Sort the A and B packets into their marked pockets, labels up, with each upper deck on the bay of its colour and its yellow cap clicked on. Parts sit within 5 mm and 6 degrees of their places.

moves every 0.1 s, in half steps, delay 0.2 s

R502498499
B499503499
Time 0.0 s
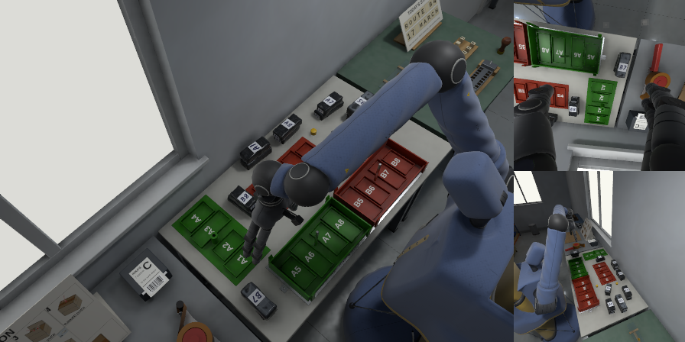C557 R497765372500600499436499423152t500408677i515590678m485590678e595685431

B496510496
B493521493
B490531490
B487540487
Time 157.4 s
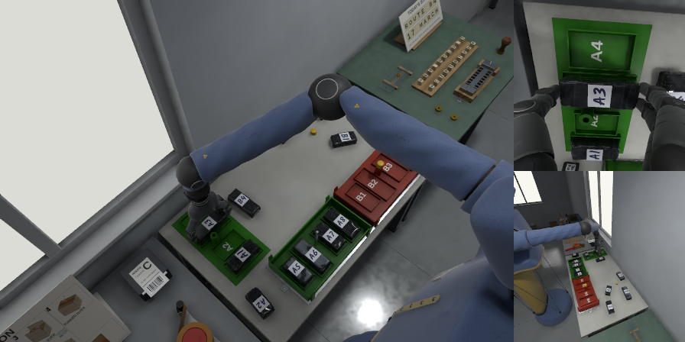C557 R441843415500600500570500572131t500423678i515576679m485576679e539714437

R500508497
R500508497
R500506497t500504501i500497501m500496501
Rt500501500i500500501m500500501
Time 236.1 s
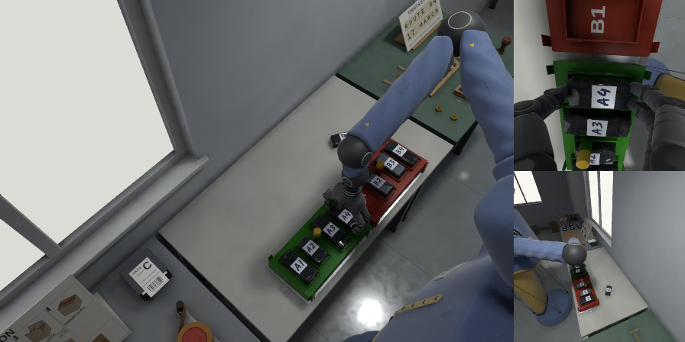C557 R557834413500600500571500430100t500437677i515559678m485560678e628705480

Rt500497500i500503500m500503500
Rt500497500i500503500m500503500
R500498497
hold
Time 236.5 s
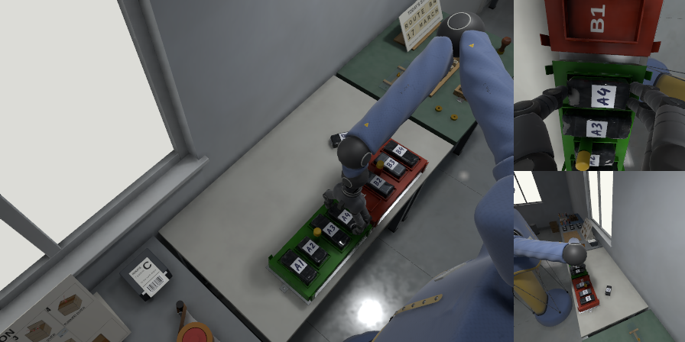C557 R557834413500600500571500430105t500434677i515561678m485562678e627705480

Rt500501500i500501500m500501500
hold
R500490497i500501500
R500478497
R500464500
R501452501500504500500
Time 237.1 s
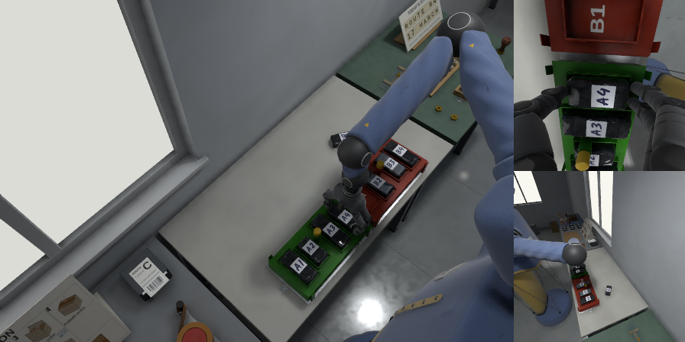C557 R557833413500600500571500430108t500434677i515564678m485564678e628704480

R501450516500514500500
R503462537500526500500
R509476565500544500500e566484498
R513486592500562500500e583492498
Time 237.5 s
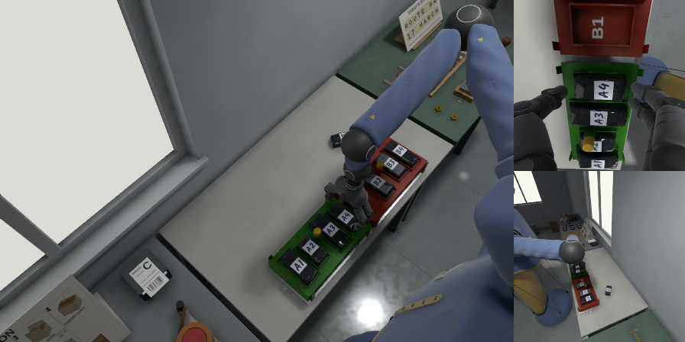C557 R557824415499600500568501426108t500434677i515564678m485564678e632699480

R513496609500574500500e585504497
R514504613500578500500
R513508615501578499500
R514510613501576499500
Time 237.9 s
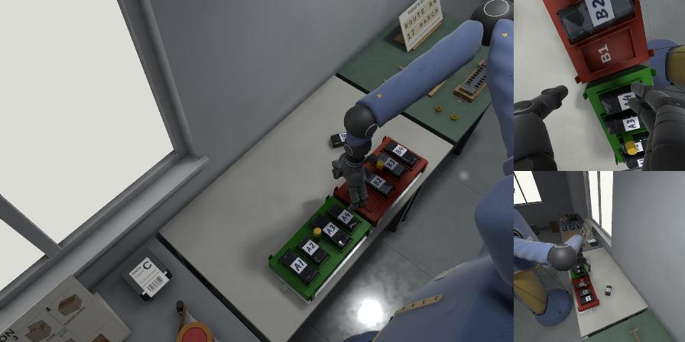C557 R560822434500600500530500405108t500434677i515564678m485564678e648697480

R513512615503578500500e549516496
R513514615503578500500e538514496
R514516613503578500500e534518497
R514516613503578500500e527522499
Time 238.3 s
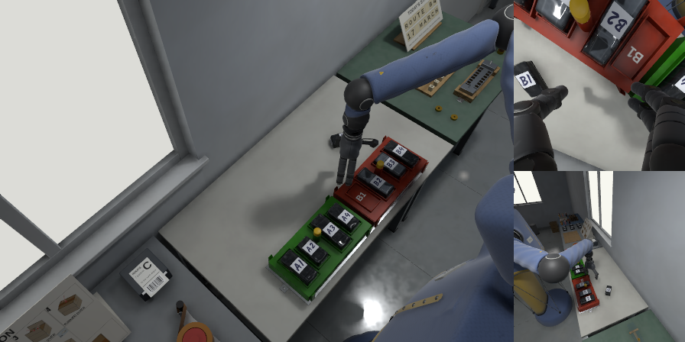C557 R564825464500600499463499407108t500434677i515564678m485564678e663701479

R513518615503578500500e517522500
R513522615503578500500e506526500
R512526605503572500500e501526501
R509526585503558500500e494524503
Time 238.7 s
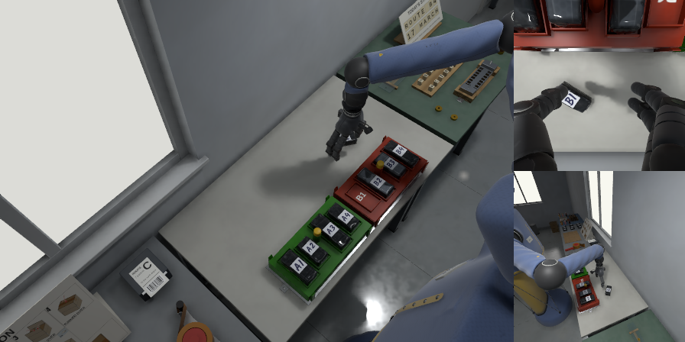C557 R567829486500600499421500438108t500434677i515564678m485564678e666704479

R504524558503540500500e493518504
R501522527503520500500
R500512508
R500506497
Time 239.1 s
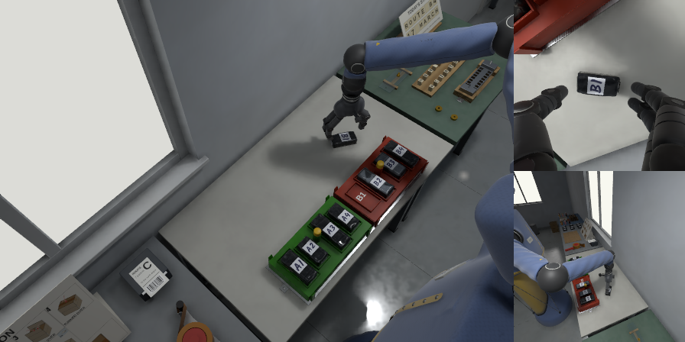C557 R570836507500600499402500481108t500434677i515564678m485564678e665709479

R499498496501500501500
hold
hold
hold
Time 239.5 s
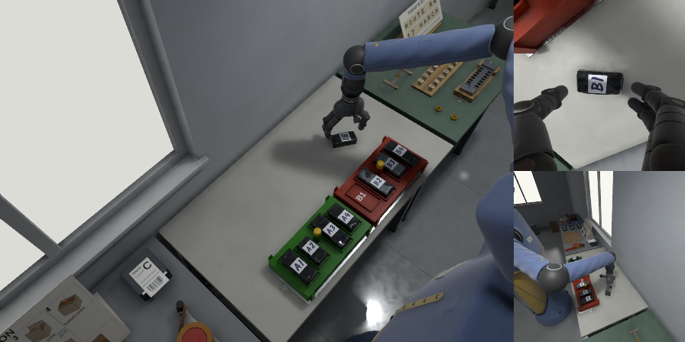C557 R570837507500600500402500482108t500434677i515564678m485564678e665710479

R500504494
R501512490
R501522490
R501528493
R501528493
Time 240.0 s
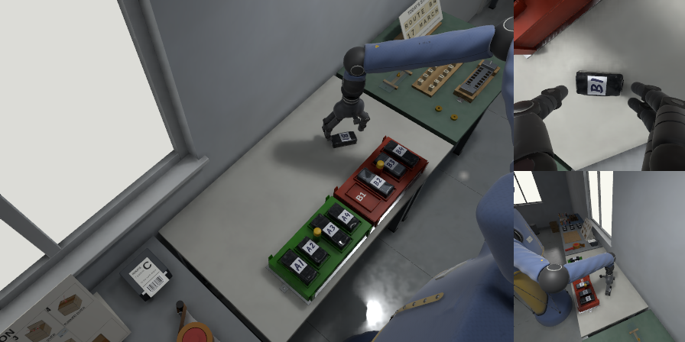C557 R570840506500600500402500482108t500434677i515564678m485564678e665712479

R500524494t500505500i500496500m500496500
R500518497t500512500i500488500m500489500
R500512497t500503500i500498500m500498500
R500506497t500497500i500498500m500498500
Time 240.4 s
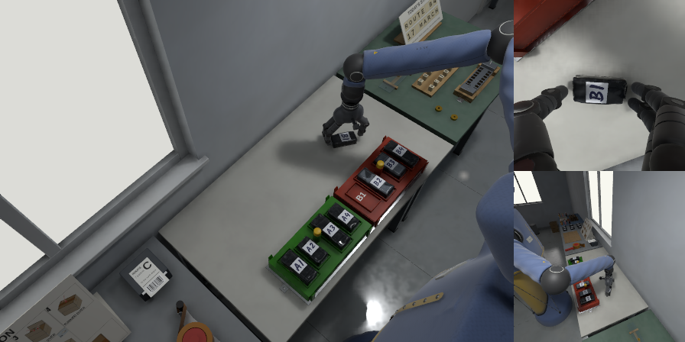C557 R570846506500600500402500482107t500434677i515564678m485563678e664714479

Rt500500501i500498500m500498500
R500500497t500506500i500494500m500494500
Rt500512500i500491500m500491500
R500486497
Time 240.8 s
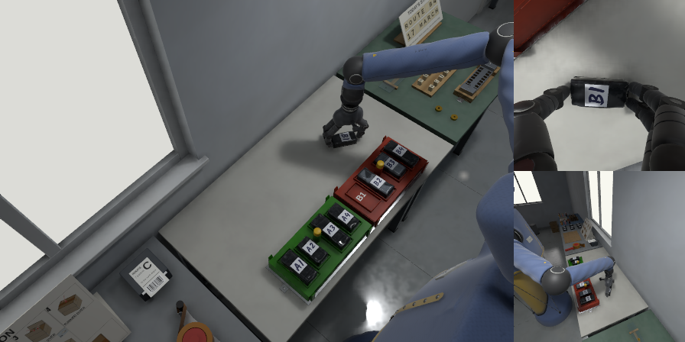C557 R570848506500600500402500482099t500437677i515558678m485558678e664716479

R500470494t500511500i500490500m500490500
R500444486501492501500
R501426476501480499500
R504422459501466499500e516456496
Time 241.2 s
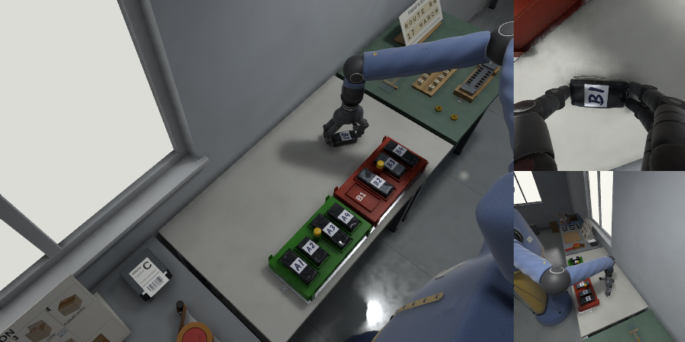C557 R570844505500600500402500481095t500439677i515557678m485557678e666713479

R504432442500452500500e520458494
R507444428499438499500e520468494
R508456418499430499500e517476494
R507466411499424499500
